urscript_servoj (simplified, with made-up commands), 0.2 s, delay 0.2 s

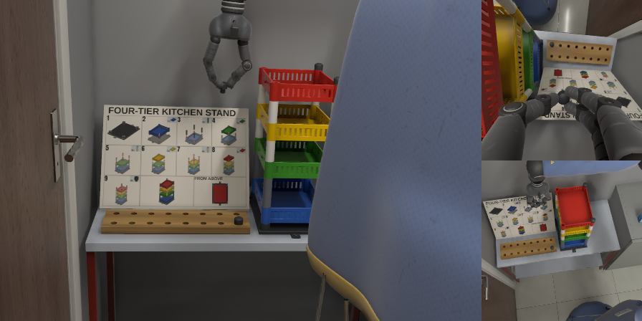R joints 121 18 -117 88 -70 30 93, 846 -34 369, 3 6 -100, 40 91 7, 9, tips 0 -16 176, 15 15 178, -15 15 178. Torso joints 647. Camera -477 667 641, 82 -47 -31, -48 -87 5
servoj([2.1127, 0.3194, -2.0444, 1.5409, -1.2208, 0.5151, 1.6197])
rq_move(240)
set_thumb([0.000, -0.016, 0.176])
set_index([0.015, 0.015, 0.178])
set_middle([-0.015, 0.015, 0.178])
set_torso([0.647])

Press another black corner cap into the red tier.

servoj([2.2250, 0.3869, -2.1161, 1.4995, -1.2828, 0.6231, 1.4666])
rq_move(255)
set_thumb([0.000, 0.011, 0.162])
set_index([0.015, -0.008, 0.167])
set_middle([-0.015, -0.007, 0.167])
